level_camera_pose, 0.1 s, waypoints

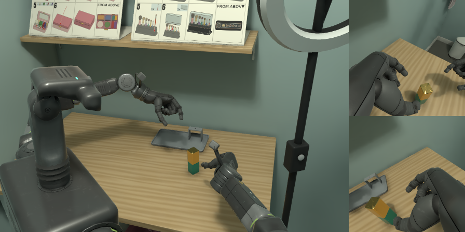R 97 700 906, -51 50 70, 81 0 58, 36, tips 15 12 124, 15 82 125, 7 44 74, -10 40 64, -21 40 59. L -36 610 1050, 37 73 -57, -84 0 -55, 36, tips 15 -12 125, 15 -82 125, 7 -44 74, -10 -40 66, -22 -39 60. Base. Camera 1616, -2 49 87, 100 5 0
R524675477449550570581500558036t500500500i500500500m500500500r500500500l500500500 L491653512537573443416500445036t500500500i500500500m500500500r500500500l500500500 B500500500

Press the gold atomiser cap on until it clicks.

R525675476449550570581500559036l500499501 L491652513537573443416500445036r500500499l500501500
